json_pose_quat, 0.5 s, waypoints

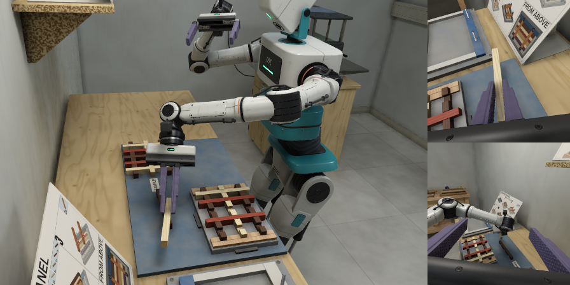R 395 86 435, 38 90 -23, 90 -41 -13, 128. L 580 494 99, 14 69 -71, 98 -20 1, 15. Base. Camera 686 1284 706, -23 -86 -46, -97 23 6
{"right": {"position": [0.395, 0.086, 0.435], "rotation": [0.375, -0.681, -0.390, -0.493], "gripper": 0.128}, "left": {"position": [0.580, 0.494, 0.099], "rotation": [0.240, -0.714, -0.586, -0.298], "gripper": 0.015}, "base": [0.000, 0.000, 0.000]}

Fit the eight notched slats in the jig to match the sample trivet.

{"right": {"rotation": [0.374, -0.682, -0.390, -0.494]}, "left": {"position": [0.486, 0.513, 0.098], "rotation": [0.143, -0.854, -0.354, -0.352], "gripper": 0.000}}
